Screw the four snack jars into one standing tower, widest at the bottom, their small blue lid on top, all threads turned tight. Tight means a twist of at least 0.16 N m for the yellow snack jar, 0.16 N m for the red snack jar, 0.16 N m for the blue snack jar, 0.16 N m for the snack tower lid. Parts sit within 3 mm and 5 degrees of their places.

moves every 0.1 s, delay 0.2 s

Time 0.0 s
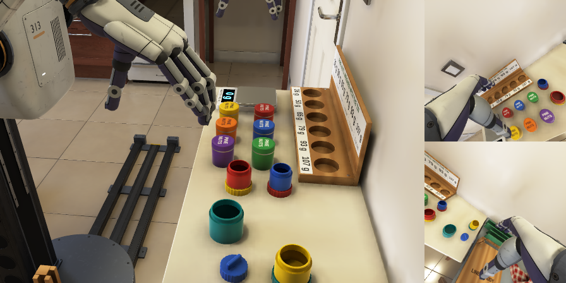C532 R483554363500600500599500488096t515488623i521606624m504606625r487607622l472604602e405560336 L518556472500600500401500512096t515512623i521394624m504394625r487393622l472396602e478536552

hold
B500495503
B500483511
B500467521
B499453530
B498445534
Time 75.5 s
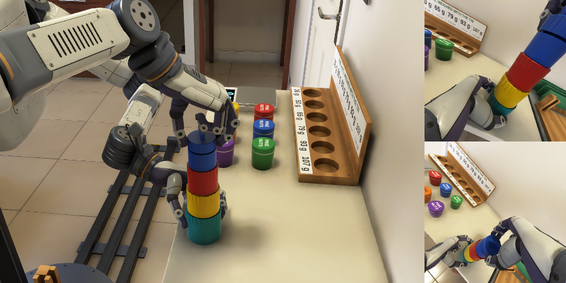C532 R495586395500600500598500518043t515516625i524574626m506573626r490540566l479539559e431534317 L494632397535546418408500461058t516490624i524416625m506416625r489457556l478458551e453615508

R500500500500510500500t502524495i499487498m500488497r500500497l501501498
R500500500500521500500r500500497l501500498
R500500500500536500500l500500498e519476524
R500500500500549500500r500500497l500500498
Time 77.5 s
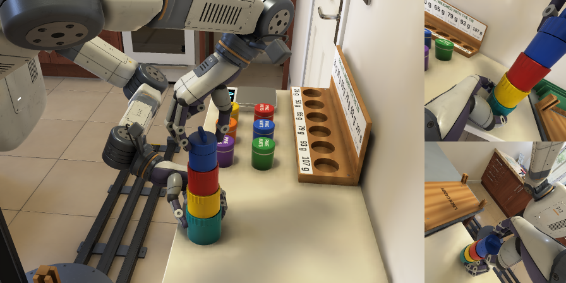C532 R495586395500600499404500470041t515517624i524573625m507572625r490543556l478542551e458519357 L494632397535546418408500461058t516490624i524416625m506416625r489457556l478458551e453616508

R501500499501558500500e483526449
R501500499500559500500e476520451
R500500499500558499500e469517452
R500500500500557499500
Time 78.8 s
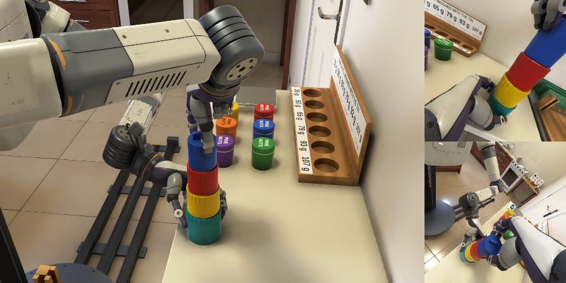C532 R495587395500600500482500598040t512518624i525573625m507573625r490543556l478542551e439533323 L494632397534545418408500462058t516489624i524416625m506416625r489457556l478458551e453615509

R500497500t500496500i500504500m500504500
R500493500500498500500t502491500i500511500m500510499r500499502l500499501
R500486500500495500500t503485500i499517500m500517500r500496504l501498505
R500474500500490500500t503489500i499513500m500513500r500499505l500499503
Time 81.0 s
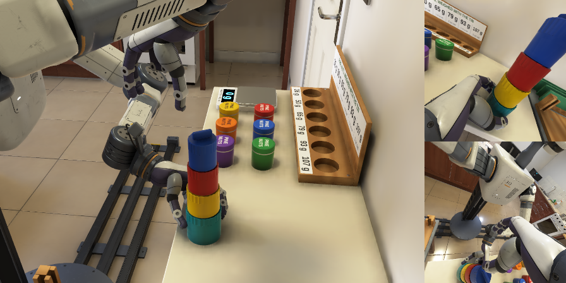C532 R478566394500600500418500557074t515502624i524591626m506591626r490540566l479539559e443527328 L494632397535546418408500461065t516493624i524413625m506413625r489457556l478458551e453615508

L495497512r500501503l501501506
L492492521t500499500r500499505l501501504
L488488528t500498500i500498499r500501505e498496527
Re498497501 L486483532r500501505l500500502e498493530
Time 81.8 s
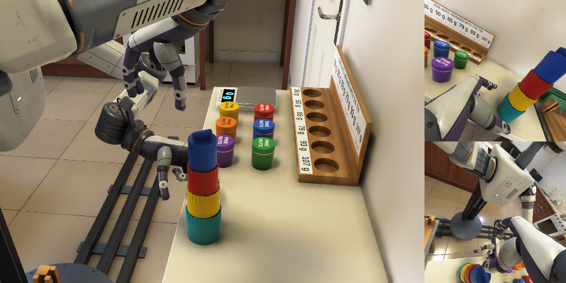C532 R478566394500600500418500557074t515502624i524591626m506591626r490540566l479539559e442527329 L488624412535545418408500461090t515507624i523404627m506399626r490460566l478461559e452613522

hold
L500499500
hold
hold
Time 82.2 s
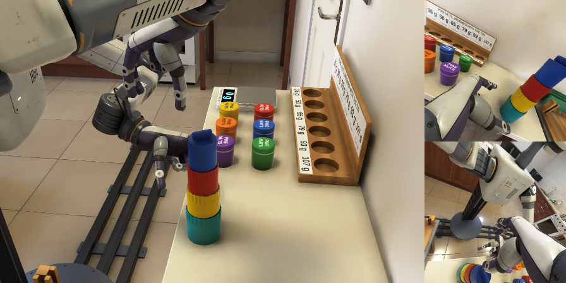C532 R478566394500600500418500557074t515502624i524591626m506591626r490540566l479539559e442527329 L486622416535546418408500461090t515507624i523404627m506399626r490460566l478461559e451612526

hold
hold
hold
hold
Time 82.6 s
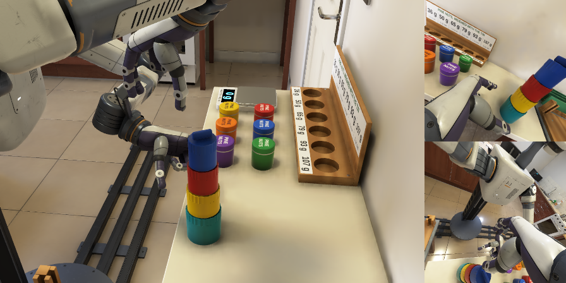C532 R478566394500600500418500557074t515502624i524591626m506591626r490540566l479539559e442527329 L486622416535545418408500461090t515507624i523404627m506399626r490460566l478461559e451612526

hold
hold
hold
hold
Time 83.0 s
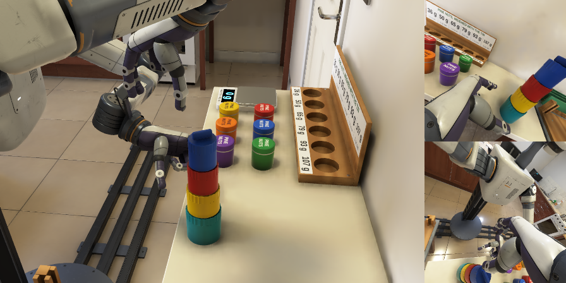C532 R478566394500600500418500557074t515502624i524591626m506591626r490540566l479539559e442527329 L486622416535545418408500461090t515507624i523404627m506399626r490460566l478461559e451612526

done
